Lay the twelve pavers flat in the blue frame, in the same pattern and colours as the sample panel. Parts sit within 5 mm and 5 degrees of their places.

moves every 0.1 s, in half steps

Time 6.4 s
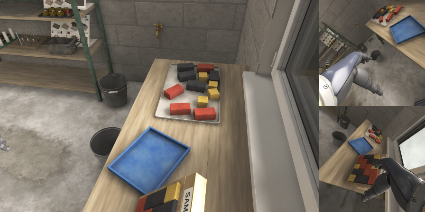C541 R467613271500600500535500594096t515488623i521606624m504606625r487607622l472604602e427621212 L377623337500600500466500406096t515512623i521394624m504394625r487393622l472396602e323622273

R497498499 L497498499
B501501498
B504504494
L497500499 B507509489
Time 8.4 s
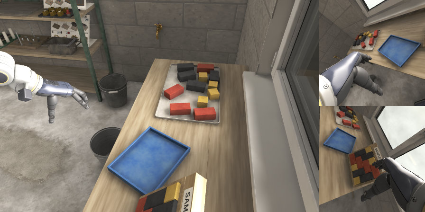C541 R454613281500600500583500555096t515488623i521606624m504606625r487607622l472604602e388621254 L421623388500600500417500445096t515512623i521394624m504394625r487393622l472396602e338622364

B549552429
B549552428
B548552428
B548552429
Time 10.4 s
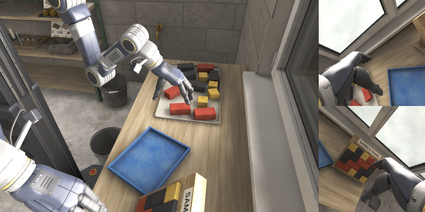C541 R451613301500600500598500479096t515488623i521606624m504606625r487607622l472604602e387621332 L504623399500600500402500521096t515512623i521394624m504394625r487393622l472396602e432622443

hold
hold
hold
hold
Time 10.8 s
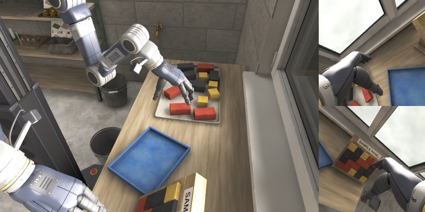C541 R451613301500600500598500479096t515488623i521606624m504606625r487607622l472604602e387621332 L504623399500600500402500521096t515512623i521394624m504394625r487393622l472396602e433622444

hold
hold
R499502503 L499502503
R498510501e500512500 L498510501e500512500
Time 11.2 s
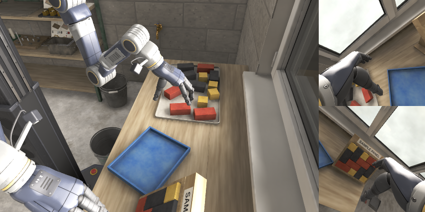C541 R451614301500600500598500479096t515488623i521606624m504606625r487607622l472604602e387621332 L504624399500600500402500521096t515512623i521394624m504394625r487393622l472396602e433622444

R496522501e500526496 L496524501e502526499
R497534503e499538496 L496536501e502538499
R499544503e500542506 L499544503e498542501
R499550503e502544516 L499550503e494542502
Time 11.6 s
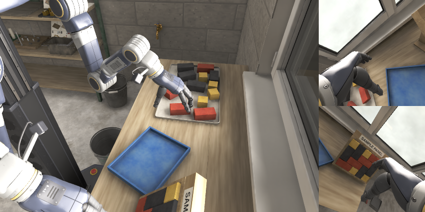C541 R451623301500600500598500479096t515488623i521606624m504606625r487607622l472604602e387629333 L504633399500600500402500521096t515512623i521394624m504394625r487393622l472396602e433629444

R498546501e501542508 L499546503e496540502
R498538501e499540498 L499538503e502540499
R498536501e500540496 L498536501e502540499
R499538503e499540498 L498538501e502540499
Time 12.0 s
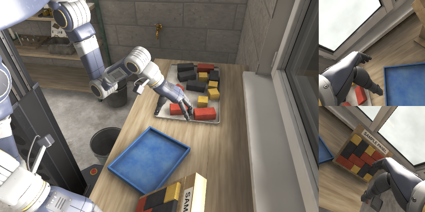C541 R451632301500600500598500479096t515488623i521606624m504606625r487607622l472604602e388638334 L504642399500600500402500521096t515512623i521394624m504394625r487393622l472396602e432638444

R499540503e501540502 L499540503e500540500
R498538501e500540500 L499540503e500540500
R499538503e499540498 L498538501e502540499
R499538503e499540498 L498538501e502540499
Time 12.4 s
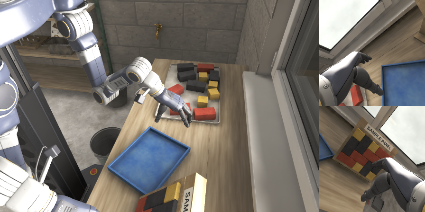C541 R451640301500600500598500479096t515488623i521606624m504606625r487607622l472604602e387647334 L504650399500600500402500521096t515512623i521394624m504394625r487393622l472396602e432647444

R496538502e500540500 L499538503e502540499
R496534502e500538494 L499536503e504540498
R499526503e498536479 L498526501e509538494
R499512503e497520482 L498512501e509522494
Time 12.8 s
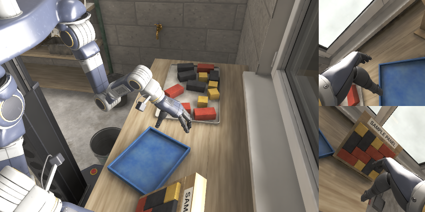C541 R451648301500600500598500479096t515488623i521606624m504606625r487607622l472604602e387656333 L504658399500600500402500521096t515512623i521394624m504394625r487393622l472396602e433656444

R498502501
hold
hold
hold
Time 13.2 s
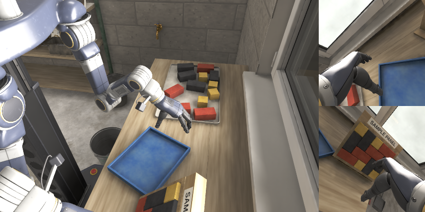C541 R451648301500600500598500479096t515488623i521606624m504606625r487607622l472604602e387657332 L504658399500600500402500521096t515512623i521394624m504394625r487393622l472396602e434657443

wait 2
Li501500500r500511501l500502501
Li502500500m501500500r500542494l502524507
Lm502500500r502564467l506554496
Li502500500r503552448l507562468
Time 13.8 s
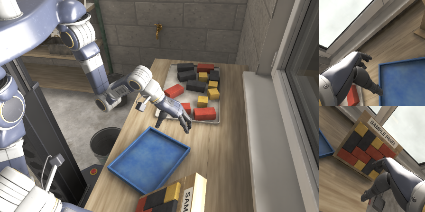C541 R451648301500600500598500479096t515488623i521606624m504606625r487607622l472604602e387657332 L504658399500600500402500521096t515512623i523395624m505394625r488435615l474421609e433657444

Lr502524454l504539454
Lr501504475l502513462
Ll500499484
Lt500499500i500501500m500501500r500500496l501500495
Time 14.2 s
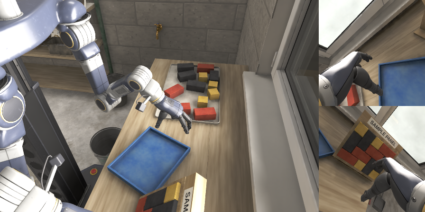C541 R451648301500600500598500479096t515488623i521606624m504606625r487607622l472604602e387657332 L504658399500600500402500521096t515512623i524395624m506394625r490460568l478461562e433657444

L505500513t500491501i500512501m500509500l501500497
L516500528500498500500t500489501i500515501m500512500
L530502546500494500500t500485501i500513500m500512500l500500499
L540504561500492500500t500487500i500504500m500512500
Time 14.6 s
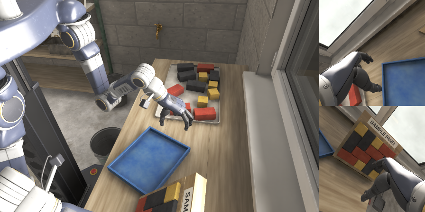C541 R451648301500600500598500479096t515488623i521606624m504606625r487607622l472604602e387657332 L508659405500600501402500519079t515501624i524409625m506405625r490460566l479461560e434657444

L547504574500492500500t500494500i500505500m500505500
L552504580500490500500t500496500m500505500
L555504583499490498500t500495500i500503500m500501500
L555504583499490498500t500485499i499505500m500506499r500500498l500499498
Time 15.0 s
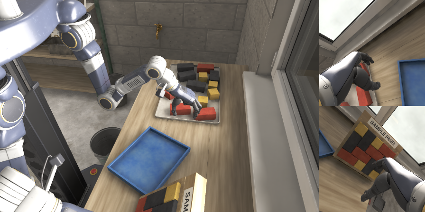C541 R451648301500600500598500479096t515488623i521606624m504606625r487607622l472604602e387657332 L520660422500600500401500512065t515493624i524413625m506412625r490460566l479461560e437656446

L553506584499490498500t500496500i500503500m500502500r501500500l501500500
L553506584500490500500t500503500i500501500r500500501
L555506583500490500500i500498500l500500501
L555506583499490498500t500505500i500498500
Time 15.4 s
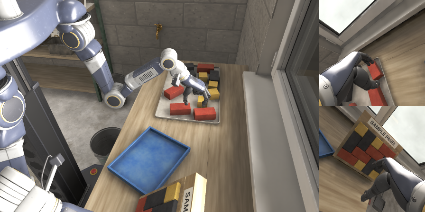C541 R451648301500600500598500479096t515488623i521606624m504606625r487607622l472604602e387657332 L530661438500600500400500505059t515489624i524416625m506414625r490460566l479461560e444654447

L555506581499492498500
L553508582502490499500
L553508582502490499500
L553508584499490498500
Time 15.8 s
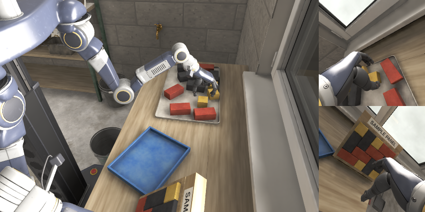C541 R451648301500600500598500479096t515488623i521606624m504606625r487607622l472604602e387657332 L544664459499600500400499497062t515492624i523415625m506414625r490460566l478461560e453650450

L553510584499490498500
L553512582502490499500
L549514573502492499500
L541514563501492497500
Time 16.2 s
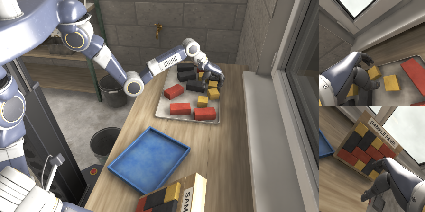C541 R451648301500600500598500479096t515488623i521606624m504606625r487607622l472604602e387657332 L556667477499600500401499490062t515492624i523414625m506414625r490460566l478461560e462644456

L530514548501494497500
L518516529
L508512514500498500500
hold
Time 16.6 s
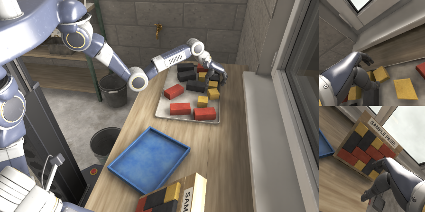C541 R451648301500600500598500479096t515488623i521606624m504606625r487607622l472604602e387657332 L561670484499600500401499487062t515492624i523414625m506414625r490460566l478461560e466641459

hold
hold
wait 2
L497498499
hold
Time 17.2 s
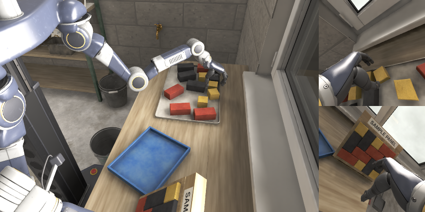C541 R451648301500600500598500479096t515488623i521606624m504606625r487607622l472604602e387657332 L561670484500600500401500487062t515492624i523414625m506414625r490460566l478461560e466641459

hold
L498502501
L498518501
L497536499499498498500t500499500
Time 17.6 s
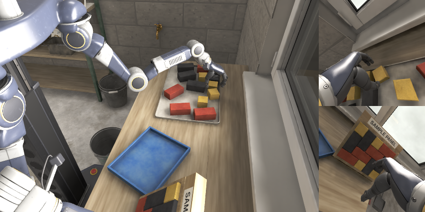C541 R451648301500600500598500479096t515488623i521606624m504606625r487607622l472604602e387657332 L561673484500600500401500487062t515492624i523414625m506414625r490460566l478461560e465642459

L497544499t500494500i500503500m500503500r500500499l501500499
L497542499t500496500r500500499l501500500
L498532501t500489500i500511500m500511500r500501500
L498520501t500489500i500512500m501512500r500500501
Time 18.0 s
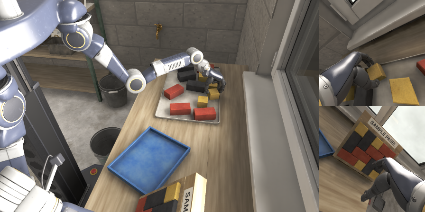C541 R451648301500600500598500479096t515488623i521606624m504606625r487607622l472604602e387657332 L561681484500600500401500486053t515487624i523419625m506418625r490460566l479461559e463643458

Lt500489500i500512500m501512500
Lt501492499i500502500m500502499r500499499l500500499
Lt502475494i499509498m499509496r500500497l500500497
Lt504459486i498517495m499516493
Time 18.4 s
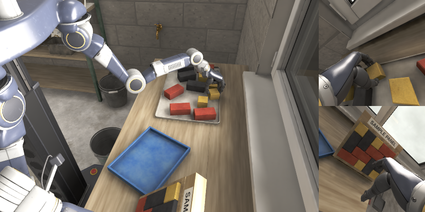C541 R451648301500600500598500479096t515488623i521606624m504606625r487607622l472604602e387657332 L561682484500600500401500486044t515482624i524423626m506423625r490460564l479461558e463644458

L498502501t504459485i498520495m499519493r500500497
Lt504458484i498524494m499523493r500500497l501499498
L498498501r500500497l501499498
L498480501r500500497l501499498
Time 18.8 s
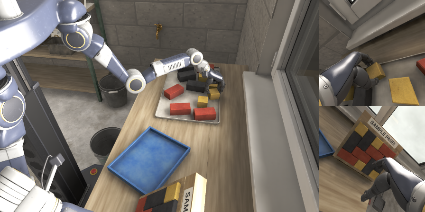C541 R451648301500600500598500479096t515488623i521606624m504606625r487607622l472604602e387657332 L561682484500600500401500486043t515481624i524423625m506423625r490460561l479460555e463644458

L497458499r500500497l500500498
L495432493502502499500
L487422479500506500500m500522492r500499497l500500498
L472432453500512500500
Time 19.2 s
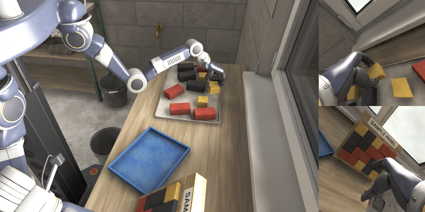C541 R451648301500600500598500479096t515488623i521606624m504606625r487607622l472604602e387657332 L559668481500600500401500489043t515481624i524424625m506424625r490459558l479460553e464643458

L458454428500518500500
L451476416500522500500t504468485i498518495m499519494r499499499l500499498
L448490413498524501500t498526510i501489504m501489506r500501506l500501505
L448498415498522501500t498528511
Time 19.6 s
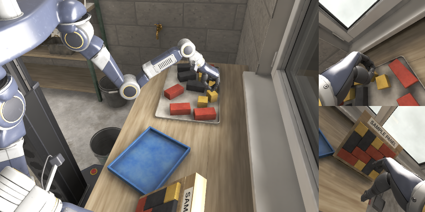C541 R451648301500600500598500479096t515488623i521606624m504606625r487607622l472604602e387657332 L549663462501600500400501506001t517456619i523438624m506440622r490460560l479460554e458648453

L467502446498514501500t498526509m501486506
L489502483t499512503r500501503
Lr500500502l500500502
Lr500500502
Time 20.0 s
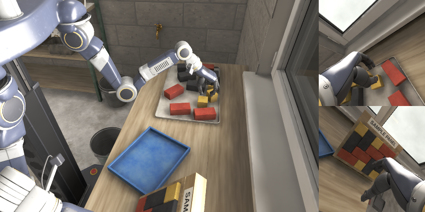C541 R451648301500600500598500479096t515488623i521606624m504606625r487607622l472604602e387657332 L546663457500600499400501510030t515476625i523431625m506431626r490461565l478461558e454650452

L499498503500502500500t500504500i500496500m500496500
L500498506504508499500t500512500i500488500m500488500r500499501
L504498509506516498500t500516500i500484500m500484500
L508498514506522500500
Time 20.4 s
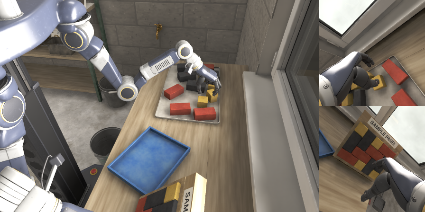C541 R451648301500600500598500479096t515488623i521606624m504606625r487607622l472604602e387657332 L547663459501600502402501519055t515488625i523418625m506418626r490460566l478461559e455649453

L510500520508528499500
L511500521509532496500
L510498524511534495500
L510498524511534495500
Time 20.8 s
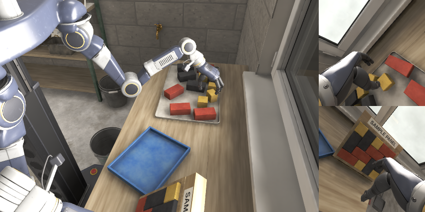C541 R451648301500600500598500479096t515488623i521606624m504606625r487607622l472604602e387657332 L550663464505599510409500542063t515492625i523414625m506414626r490459566l478461559e459647456

L511498521509534494500
L509500522509534494500
L510500524508534493500
L510500524508534493500
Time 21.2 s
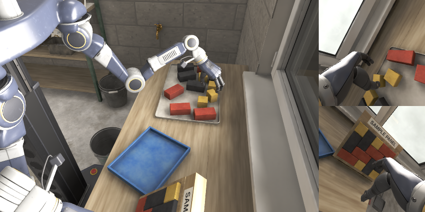C541 R451648301500600500598500479096t515488623i521606624m504606625r487607622l472604602e387657332 L553663469512598514424501565063t515492625i523414625m506414626r490459566l478461559e462644461

L510500524508534493500
L510502524507536491500
L510504524507536491500
L510506524507534491500
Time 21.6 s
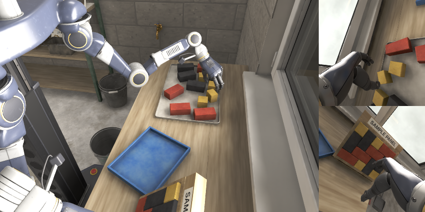C541 R451648301500600500598500479096t515488623i521606624m504606625r487607622l472604602e387657332 L556664475522596515444500583063t515492625i523414625m506414626r490459566l478461559e466640466

L509510522507532491500
L508514520505528491500
L507520517503524492500
L503524512502516495500
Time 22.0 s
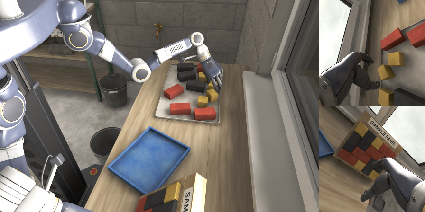C541 R451648301500600500598500479096t515488623i521606624m504606625r487607622l472604602e387657332 L558668479531594513462500593063t515492625i523414625m506414626r490459566l478461559e468637470

L500522506501508497500
L499510503
hold
hold
hold
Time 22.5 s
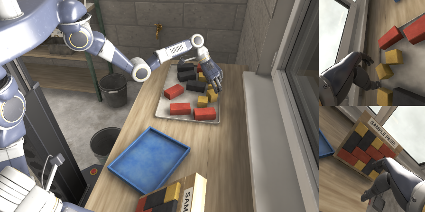C541 R451648301500600500598500479096t515488623i521606624m504606625r487607622l472604602e387657332 L559670479532594512464500593063t515492625i523414625m506414626r490459566l478461559e468637471

L497514497500502500500
L496530495t500499500i500501500m500501500
L497538497500502500500t500493500i500503500m500503499
L497536497t500496500m500504500
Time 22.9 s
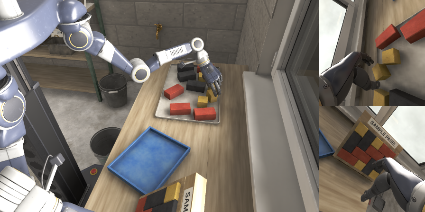C541 R451648301500600500598500479096t515488623i521606624m504606625r487607622l472604602e387657332 L558676479532594512466500594060t515490625i523415625m506415625r490459566l478461559e467638470

L497526499t500489500i500511500m500511500
L497514499t500489500i500512500m500512500
L498504501t500490500i500512500m500512500
Lt501492499i500502500m500503499
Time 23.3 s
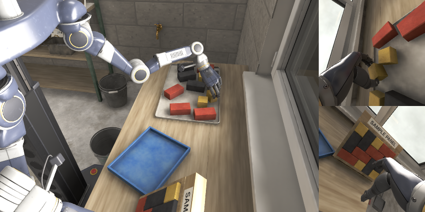C541 R451648301500600500598500479096t515488623i521606624m504606625r487607622l472604602e387657332 L558680478532594512466500594045t515484625i524424626m506424626r490459566l478461559e467638470

L498502501t502474494i499509498m499510496r500500497l501500498
Lt504459486i498516496m499516493
Lt505458485i498519495m499519493l501499497
Lt505457483i498524494m500524492r500500497
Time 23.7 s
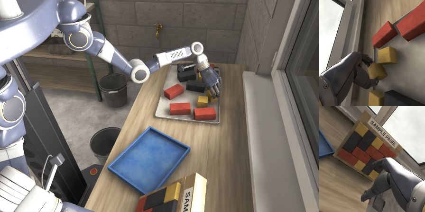C541 R451648301500600500598500479096t515488623i521606624m504606625r487607622l472604602e387657332 L558680479532594512466500594043t515481624i523423625m506423625r490460563l479460557e467638470

L497496499t505458484l500500498
L497480499r500500497l500500498
L497458499r499500497l500500498
L492436490499498503500
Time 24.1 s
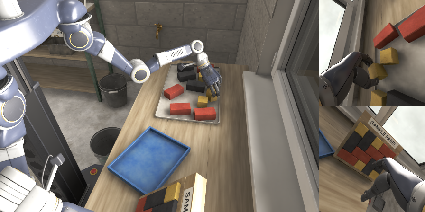C541 R451648301500600500598500479096t515488623i521606624m504606625r487607622l472604602e387657332 L558678479531594512466500594043t515482625i524424625m507424625r491460560l479460555e467638470

L479428476495494509500t504457483r500499497l500499498
L463444452492490516500
L446468431490486523500
L439486423489484526500r500499499l500499498
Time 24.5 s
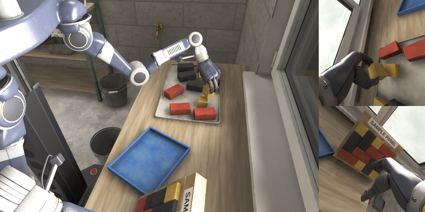C541 R451648301500600500598500479096t515488623i521606624m504606625r487607622l472604602e387657332 L550665468520598508459500591043t515482624i524424625m507424625r490459557l479459552e466640466

L438494422489486526500
L438498422486486525500
L439498423486484525500r499499499
L437498424486484525500
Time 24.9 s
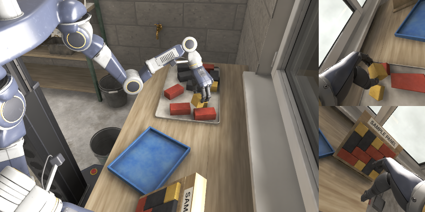C541 R451648301500600500598500479096t515488623i521606624m504606625r487607622l472604602e387657332 L536665450500600500448500586043t515482624i524424625m507424625r490458556l478458551e459646459

L437498424484486524500
L437498424484486524500
L439498423483484522500
L437500424483484522500
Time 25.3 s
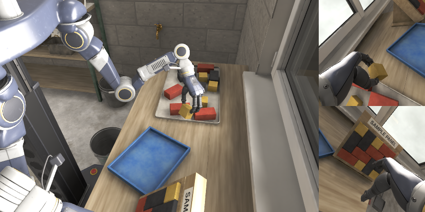C541 R451648301500600500598500479096t515488623i521606624m504606625r487607622l472604602e387657332 L522664433483598487438500579043t515482624i524424625m507424625r490457556l478458551e451651453

L438500426481486523500
L438500426480486521500
L437500424480484521500
L435504425480484521500
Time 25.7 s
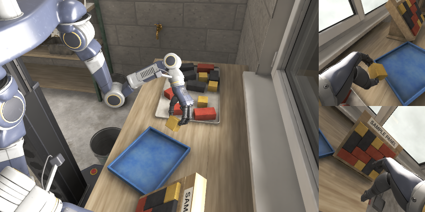C541 R451648301500600500598500479096t515488623i521606624m504606625r487607622l472604602e387657332 L507665415470591471430500571043t515482624i524424625m507424625r490457556l478458551e439656449

L436508427480484519500
L438518428478484520500
L443532434478486520500
L457546453484490513500
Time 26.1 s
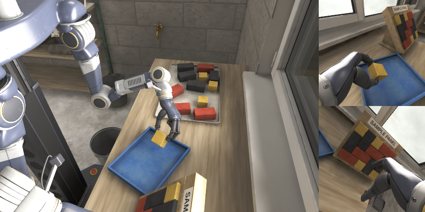C541 R451648301500600500598500479096t515488623i521606624m504606625r487607622l472604602e387657332 L495668399463581455422500563043t515482624i524424625m507424625r490457556l478458551e424659450

L474554472490494506500
L488546487494496502500
L497532497
L499516503
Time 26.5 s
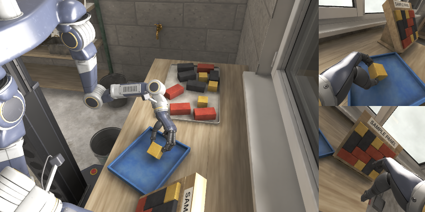C541 R451648301500600500598500479096t515488623i521606624m504606625r487607622l472604602e387657332 L490679393461576448420500560043t515482624i524424625m507424625r490457556l478458551e417659452

hold
hold
Lt506457483m498523492
hold
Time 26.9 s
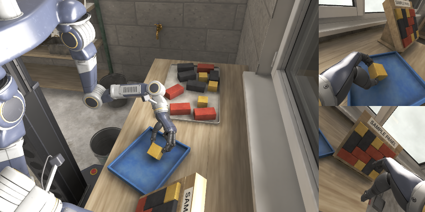C541 R451648301500600500598500479096t515488623i521606624m504606625r487607622l472604602e387657332 L490680393461576448420500560043t515482624i524424625m506424625r490457556l478458551e417659453

hold
L499498503
hold
L499498503
L499498503
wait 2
Lt502477495i499512498m500512497
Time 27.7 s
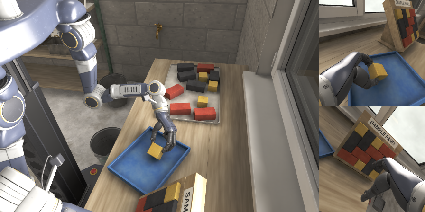C541 R451648301500600500598500479096t515488623i521606624m504606625r487607622l472604602e387657332 L490680394462576448420500560043t516482624i523424625m506424625r490457556l478458551e417659453

Lt500501500i500501500m500501500
Lt500501500i500498500m500499500
Lt500502500i500497500m500497500
Lt501502500i500496500m500496500
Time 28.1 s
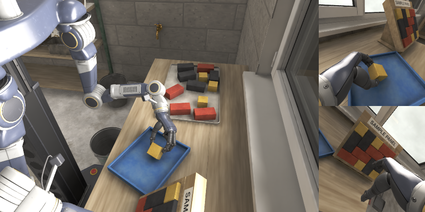C541 R451648301500600500598500479096t515488623i521606624m504606625r487607622l472604602e387657332 L490680394462576448420500560048t515485625i523422626m506422625r490457556l478458551e417659452

Lt501507499i500494500m500493500r500501502l500501501
Lt500505500i500497500m500496500r501503503l501503503
Lt499502500i500499500m500499500r500502506l500501504
L498496501504500498500t499503500i500497500m500497500r500501504l500501503
